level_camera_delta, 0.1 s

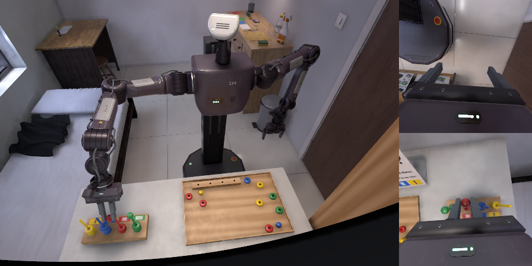R -333 736 311, 4 86 -50, -100 0 -9, 22. L 481 1052 990, 0 100 0, 99 0 12, 110. Base. Camera 1697, -1 71 70, 100 1 0

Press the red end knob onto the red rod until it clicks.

R500506500500500500478 L500500500 B500500500
